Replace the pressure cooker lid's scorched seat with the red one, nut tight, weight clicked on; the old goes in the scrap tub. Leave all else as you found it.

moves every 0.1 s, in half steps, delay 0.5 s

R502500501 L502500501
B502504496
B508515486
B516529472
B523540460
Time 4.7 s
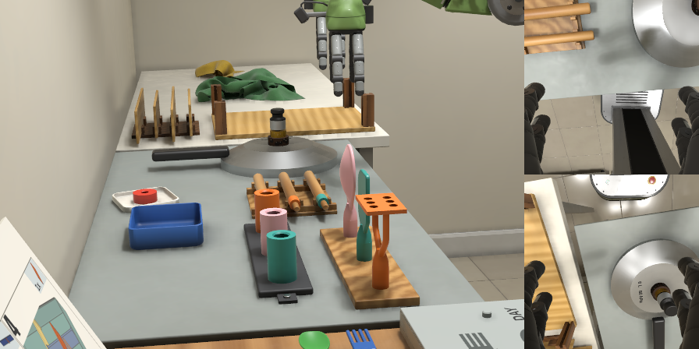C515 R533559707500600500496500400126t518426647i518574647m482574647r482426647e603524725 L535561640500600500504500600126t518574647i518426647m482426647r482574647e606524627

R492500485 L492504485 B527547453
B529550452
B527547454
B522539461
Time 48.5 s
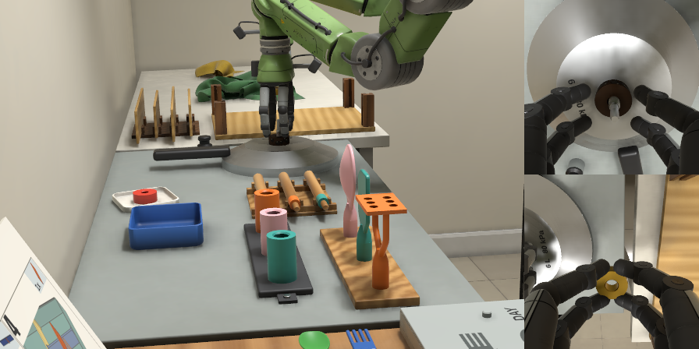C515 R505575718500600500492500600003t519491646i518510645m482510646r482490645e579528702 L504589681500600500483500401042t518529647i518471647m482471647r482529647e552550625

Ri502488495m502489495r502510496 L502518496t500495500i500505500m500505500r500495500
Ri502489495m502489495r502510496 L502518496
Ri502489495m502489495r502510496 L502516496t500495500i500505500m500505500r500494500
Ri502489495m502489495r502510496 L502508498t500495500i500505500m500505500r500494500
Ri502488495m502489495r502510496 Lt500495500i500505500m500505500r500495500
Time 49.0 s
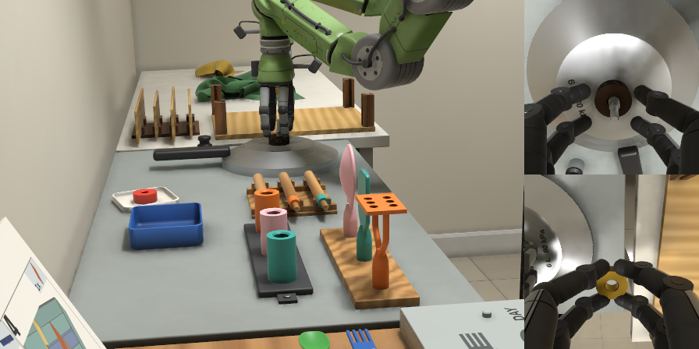C515 R505575718500600500492500600003t519491646i518510645m482510646r482490645e579528702 L504590681500600500483500401042t518529647i518471647m482471647r482529647e552550625

Ri502488495m502489495r502510496 Lt500495500i500505500m500505500r500494500
Ri502489495m502489495r502510496 Lt499500500i500505500m500505500r500498500
Ri502489495m502489495r502510496 Lt500497499i500504499m500504499r500495499
Ri502489495m502489495r502510496 Lt500493497i500510496m500509496r500490496
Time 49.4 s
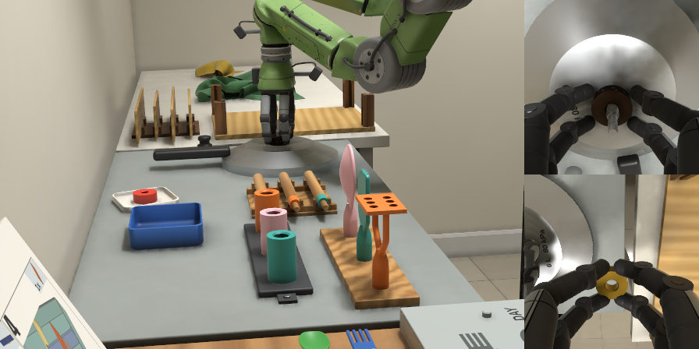C515 R505575718500600500492500600003t519491646i518510645m482510646r482490645e579528702 L505594681500600500483500401031t518523646i518476647m482476647r482524647e553551624

Ri502489495m502489495r502510496 Lt500490496i500513495m500512495r500486494
Ri502489495m502489495r502510496 Lt500492498i500510497m500510497r500489496
Ri502489495m502489495r502510496 Li500509497
Ri502489495m502489495r502510496
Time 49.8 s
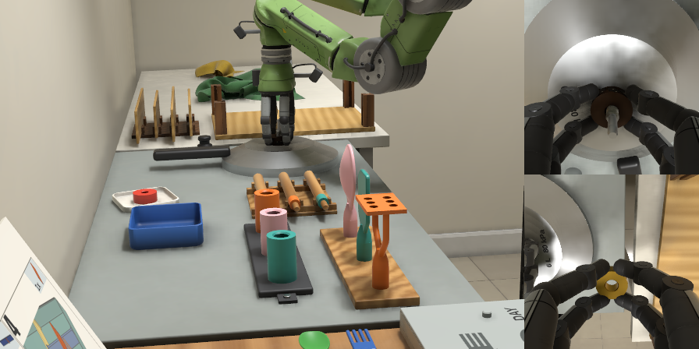C515 R505575718500600500492500600003t519491646i518510645m482510646r482490645e579528702 L505594681500600500483500401025t518521647i518480647m482480647r482521647e553551624

Ri502489495m502489495r502510496 Lm500509497
Ri502489495m502489495r502510496
Ri502489495m502489495r502510496
Ri502489495m502489495r502510496
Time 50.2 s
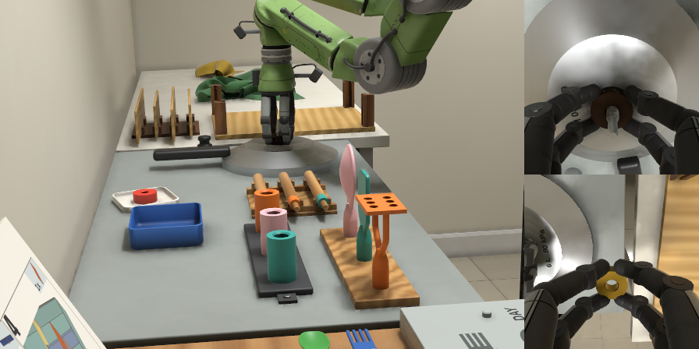C515 R505575718500600500492500600003t519491646i518510645m482510646r482490645e579528702 L505594681500600500483500401022t519519646i518481646m482481646r482519646e553551624

Ri502489495m502489495r502510496
Ri502489495m502489495r502510496 L500496498
Ri502489495m502489495r502510496
Ri502489495m502489495r502510496 L502498498
Ri502489495m502489495r502510496
Ri502489495m503489495r502510496 L502496498
Ri502489495m503489495r503510496 L502480498
Ri503489495m503489495r503510496 L502460500
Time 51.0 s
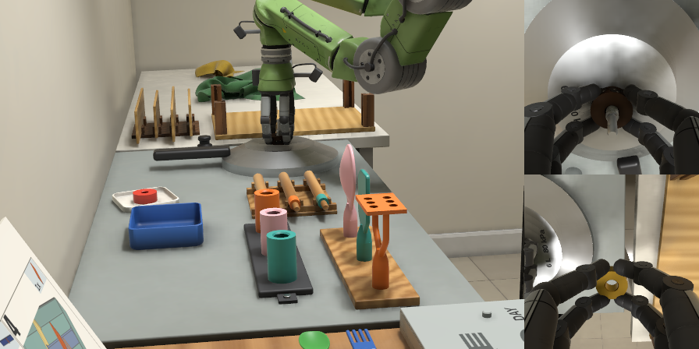C515 R506575718500600500492500600003t519491646i518510645m482510646r482490645e579528702 L504593681500600500483500401022t519519646i518481646m482481646r482519646e553551624

Ri503489495m503489495r503510496 L502448500
Ri503489495m503489495r503510496 L500444498
Ri503489495m503489495r503510496 L495448485t500493497i500511496m500510497r500489497
Ri503489495m503489495r503510496 L489456471500498500500
Ri503489495m503489495r503510496 L478474442500496500500t499492497i500512496m500511496r500488496
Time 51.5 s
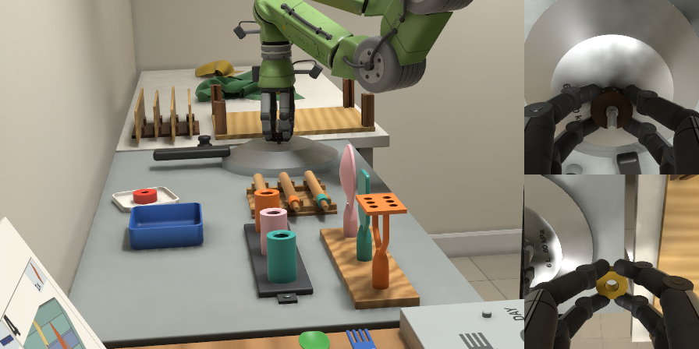C515 R505575718500600500492500600003t519491646i518510645m482510646r482490645e579528702 L505589681500600500483500401022t519519646i518481646m482481646r482519646e552550624

Ri503489495m503489495r503510496 L468492416500494500500
Ri503489495m503489495r503510496 L461504404500494500500i500512495m500512496r500487495
Ri503489495m503489495r503510496 L459506402498494500500t500491497i500514495m500513496r500486495
Ri503489495m503489495r503510496 L459504402498492500500m500513495
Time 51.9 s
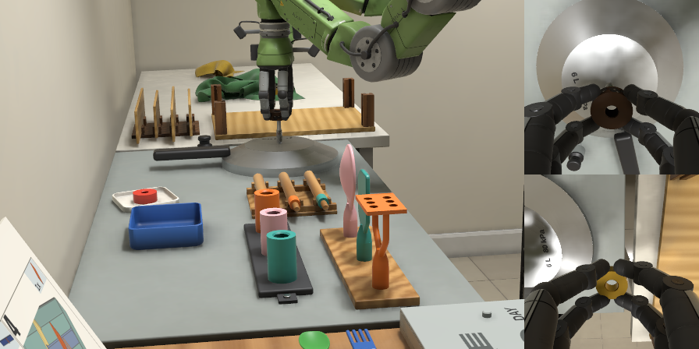C515 R506575719500600500492500600003t519491646i518510645m482510646r482490645e579528702 L503579678500600500483500401021t519519646i518481646m482481646r482519646e551544624

Ri503489495m503489495r503510496 L459504402498492500500
Ri503489495m503489495r503510496 L459504402498494502500
Ri503489495m503489495r503510496 L459504402498494502500
Ri503489495m503489495r503510496 L459504402498494502500
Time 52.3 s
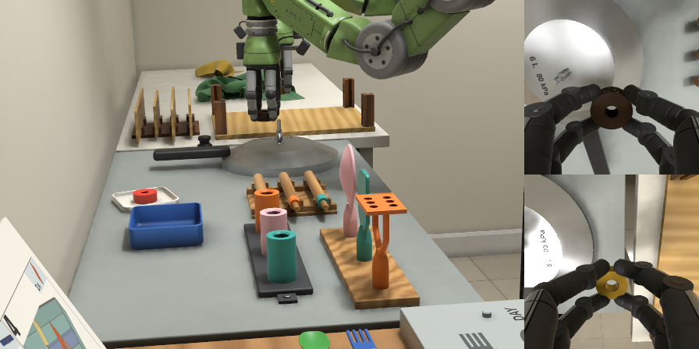C515 R505575718500600500492500600003t519491646i518510645m482510646r482490645e579528702 L496578659500600501488501401021t519518646i518482646m482481646r482519646e553544616

Ri503489495m503489495r503510496 L459504402498494500500
Ri503489495m503489495r503510496 L459504402498494500500
Ri503489495m503489495r503510496 L459504402498492502500
Ri503489495m503489495r503510496 L461504402500492502500
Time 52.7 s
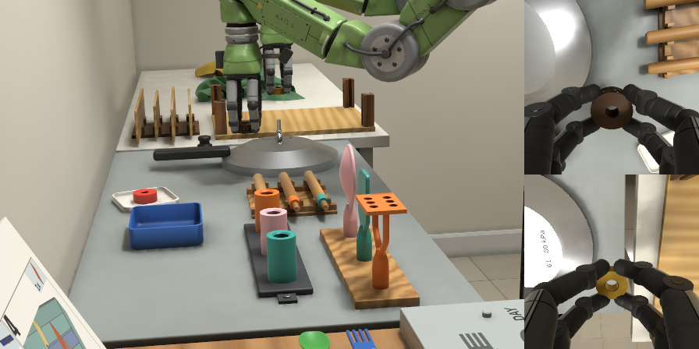C515 R505575718500600500492500600003t519491646i518510645m482510646r482490645e579528702 L487579639500600501493501400021t519518646i518482646m482482646r482519646e553544610

Ri503489495m503489495r503510496 L459502402500494502500
Ri503489495m503489495r503510496 L461504404498494500500
Ri503489495m503489495r503510496 L459506404498494500500
Ri503489495m503489495r503510496 L459508404498494502500
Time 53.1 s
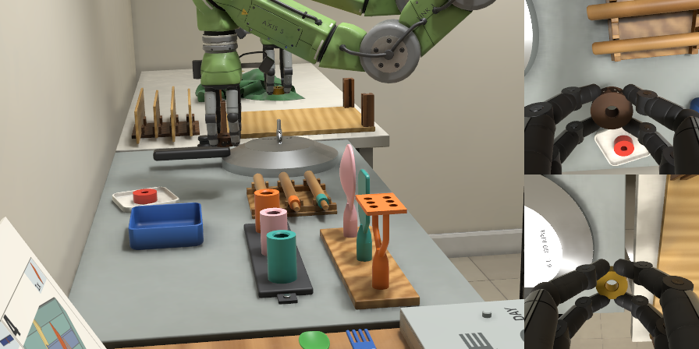C515 R505575718500600500492500600003t519491646i518510645m482510646r482490645e579528702 L478580618500600500497500400021t519518646i518482646m482482646r482519646e550544606

Ri503489495m503489495r503510496 L459510402498492502500
Ri503489495m503489495r503510496 L461512404498492502500
Ri503489495m503489495r503510496 L463514406498494502500
Ri503489495m503489495r503510496 L469512423498496502500
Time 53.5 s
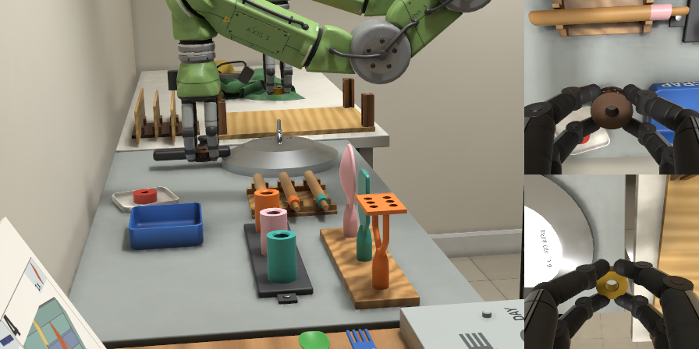C515 R505575718500600500492500600003t519491646i518510645m482510646r482490645e579528702 L469582597501600501502501400021t519518646i518482646m482482646r482519646e542543601

Ri503489495m503489495r503510496 L477508444500496502500
Ri503489495m503489495r503510496 L487502469
Ri503489495m503489495r503510496
Ri503489495m503489495r503510496 Lt499495498i501509497m501508498r501491497
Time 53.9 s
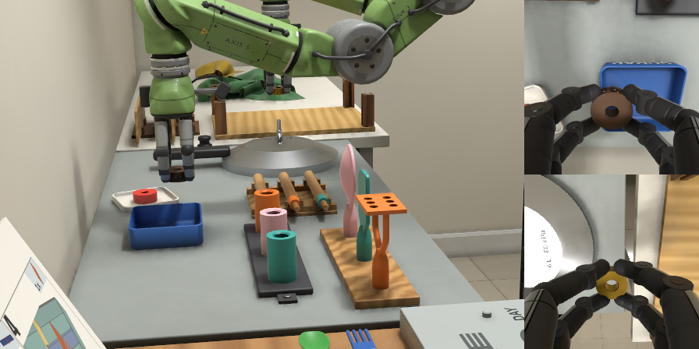C515 R505575718500600500492500600003t519491646i518510645m482510646r482490645e580528702 L461585576500600500507500400021t519518646i518482646m482482646r482519646e533541594

Ri503489495m503489495r503510496 L504498504i501509497m501508498r501491497
Ri503489495m503489495r503510496 L504498502498500500500i501509497m501508498r501490497
Ri503489495m503489495r503510496 Li501509497m501508497r501490497
Ri503489495m503489495r503510496 L508506503i501509497m501509497r501490497
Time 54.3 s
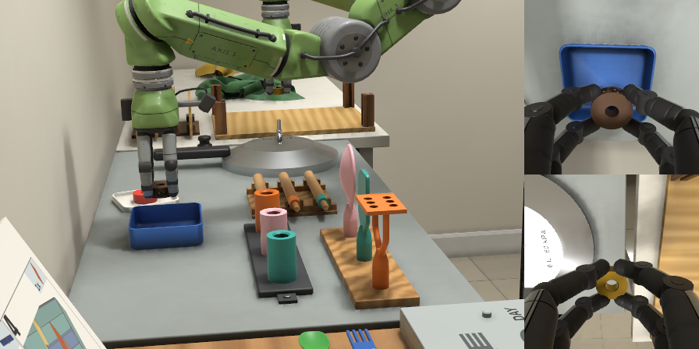C515 R505575718500600500492500600003t519491646i518510645m482510646r482490645e580528702 L457586568500600501509501400021t519518646i518482646m482482646r482519646e529540590

Ri503489495m503489495r503510496 L521522508500498500500i501509497m501509497r501490497
Ri503489495m503489495r503510496 L531538511i501509497m501508497r501490496
Ri503489495m503489495r503510496 L529550511i501509497m501508497r501490496
Ri503489495m503489495r503510496 L522550506i501509497m501508497r501490496
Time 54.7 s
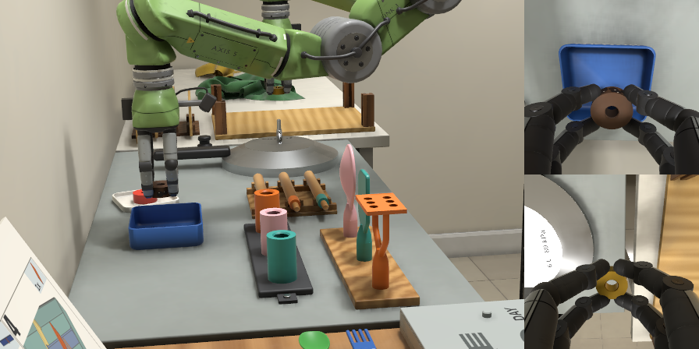C515 R505575718500600500492500600003t519491646i518510645m482510646r482490645e579528702 L457586568500600500509500400021t519519646i518482646m482481646r482519646e530540590

Ri503489495m503489495r503510496 L512544503i501509497m501508498r501490497
Ri503489495m503489495r503510496 L504534500i501509497m501508498r501490497
Ri503489495m503489495r503510496 L500524500i501509497m501508498r501490497
Ri503489495m503489495r503510496 L502514500t500497499i501505499m501505499r501495499
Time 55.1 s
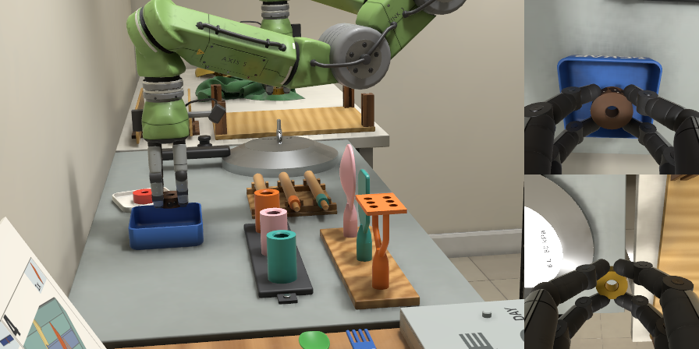C515 R505575718500600500492500600003t519491646i518510645m482510646r482490645e579528702 L462594570500600500510500400021t519519646i518482646m482481646r482519646e535544592

Ri503489495m503489495r503510496 Lt500499500i500501500m500501500r500499500
Ri503489495m503489495r503510496 L504500500t500501500i500499500m500499500r500501500
Ri503489495m503489495r503510496 Lt500502500i500499500m500499500r500501500
Ri503489495m503489495r503510496 Lt500502500i500498500m500498500r500502500
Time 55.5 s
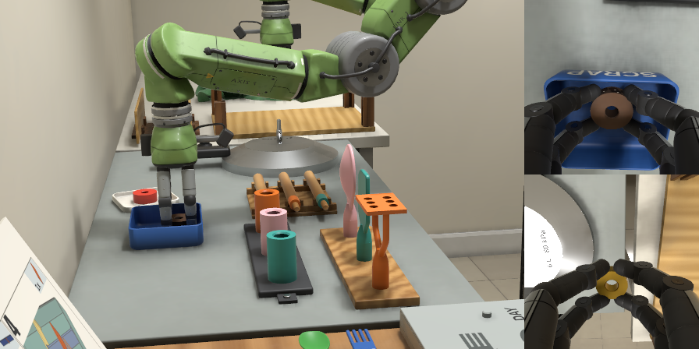C515 R505575718500600500492500600003t519491646i518510645m482510646r482490645e579528702 L463602570500600500510500400021t519519646i518482646m482481646r482519646e537546592

Ri503489495m503489495r503510496
Ri503489495m503489495r503510496 Lm500499499r500501499
Ri503489495m503489495r503510496
Ri503489495m503489495r503510496 L502498502
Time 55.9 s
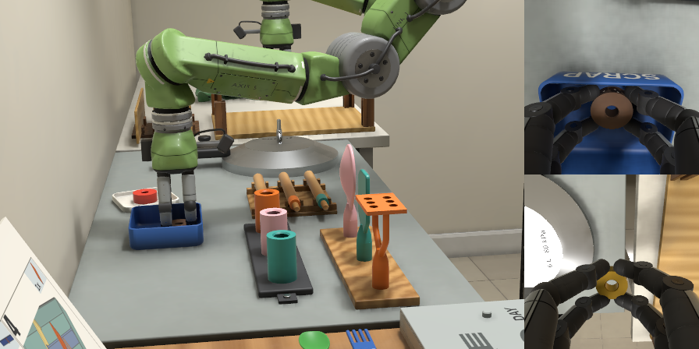C515 R505575718500600500492500600003t519491646i518510645m482510646r482490645e579528702 L463602570500600500510500400025t519520646i518480647m482479647r482521647e537547592

Ri503489495m503489495r503510496
Ri503489495m503489495r503510496 Li500499499
Ri503489495m503489495r503510496 Lt500501500i500499500r500501501
Ri503489495m504489495r503510496 Lm500499501
Ri503489495m504489495r504510496 Lt499501500i500499500
